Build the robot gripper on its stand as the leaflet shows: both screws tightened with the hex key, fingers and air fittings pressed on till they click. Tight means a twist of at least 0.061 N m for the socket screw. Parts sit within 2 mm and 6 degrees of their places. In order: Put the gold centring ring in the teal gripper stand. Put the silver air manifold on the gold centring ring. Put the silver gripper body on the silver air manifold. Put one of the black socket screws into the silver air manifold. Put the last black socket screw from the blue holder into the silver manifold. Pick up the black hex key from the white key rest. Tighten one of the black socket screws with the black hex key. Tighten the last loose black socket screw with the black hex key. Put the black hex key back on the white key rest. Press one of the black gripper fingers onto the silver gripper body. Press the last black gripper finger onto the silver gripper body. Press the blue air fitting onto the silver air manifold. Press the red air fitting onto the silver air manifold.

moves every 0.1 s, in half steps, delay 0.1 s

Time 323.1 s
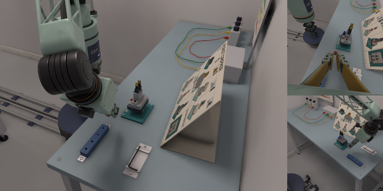C538 R474627400519582554593501464012e437491446

R523486573499582497500
R523488573501582498500
R523490570500580500500
R522496567500574500500
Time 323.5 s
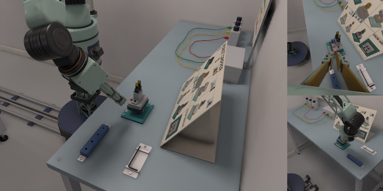C538 R480625415547582533557500418012e427468459

R521500558500562500500
R515506537502542501500
R509506520502522501500
R505506508502508501500
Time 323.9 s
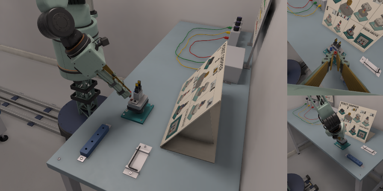C538 R484625425556582511521499402012e425454472

R502502504502504501500
R502500501
hold
hold
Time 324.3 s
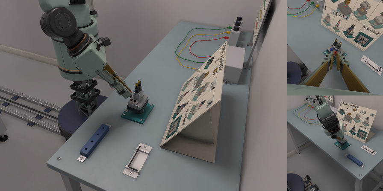C538 R485626426556582510518500402012e426453473

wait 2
R500502500
R503506499
R507508497
R505510496
R504510498
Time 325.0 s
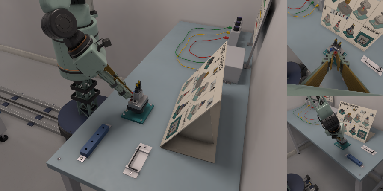C538 R485627426556582511518500402012e426454472

R501512498
R500512500
R500512500
R500510500
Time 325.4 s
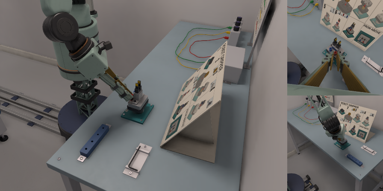C538 R486629425556582511518500402012e427455471

R500504500
R500500500
R500498500
hold
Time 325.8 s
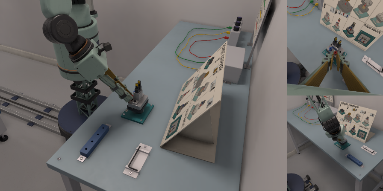C538 R486630425557582511518500402012e427456470

hold
R500498500500500500514
R500498500500500500505
hold
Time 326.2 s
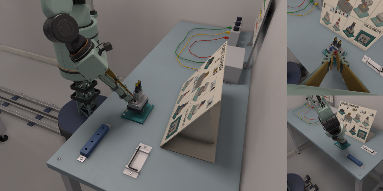C538 R486630425556582510518500402013e427456470

hold
hold
hold
R496500500
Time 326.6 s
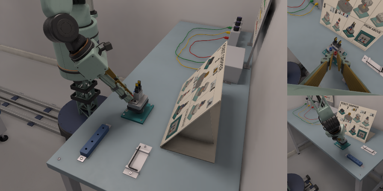C538 R486630426556582510518500402017e427456470

R491500499
R488500497
R488500497
R488498497
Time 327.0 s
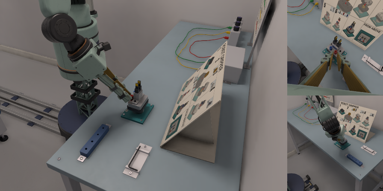C538 R484630425556582510518500402017e426456470

R488494497
R488480497
R485458498
R480434497500498500540
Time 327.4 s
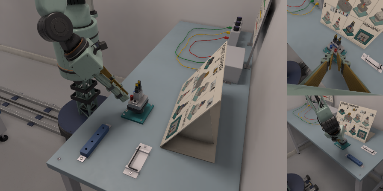C538 R482628425556582510518500402017e424454471

R475416494500498500540
R474410493502500501540
R474412496502500501530
R479430496
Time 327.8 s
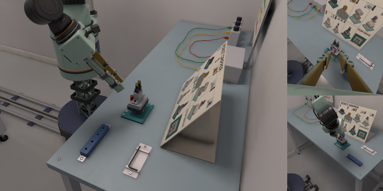C538 R477611424556582510518499402044e419445481

R485454498
R492476498
R497490498
R498496499
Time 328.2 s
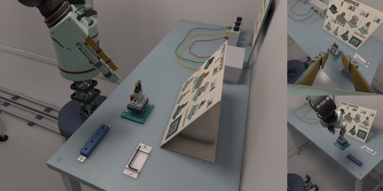C538 R473601423556582510518500402060e416439488

hold
hold
hold
hold
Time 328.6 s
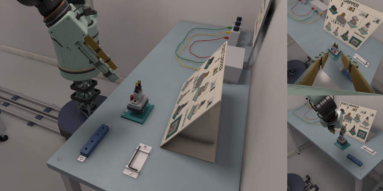C538 R473600423556582510518500402060e416439488

hold
hold
hold
hold
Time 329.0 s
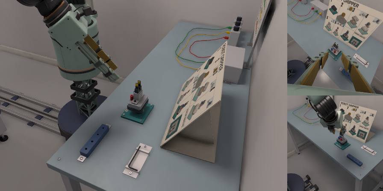C538 R473600423556582510518500402060e416439488

hold
hold
hold
hold
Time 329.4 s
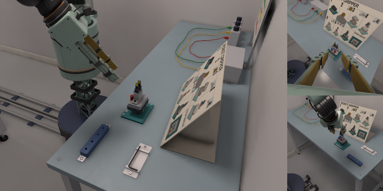C538 R473600423556582510518500402060e416439488

done
